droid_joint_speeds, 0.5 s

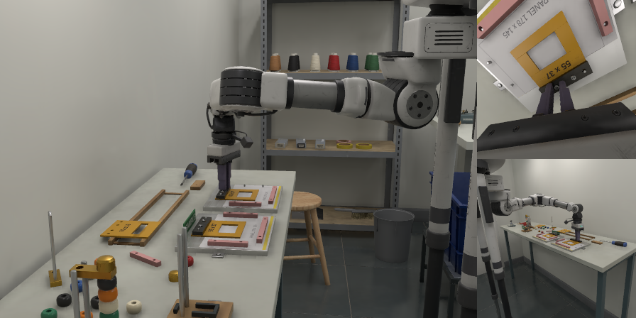R joints -22 96 101 102 86 78 120, 687 -239 37, 0 0 -100, 33 94 0, 13. Torso joints 669. Base. Camera 429 1196 425, 15 -97 -21, -99 -15 -1

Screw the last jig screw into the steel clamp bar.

[0.01, 0.04, 0.03, 0.00, -0.04, -0.05, -2.00, 0.89, 0.000, 0.000, 0.000, 0.000]
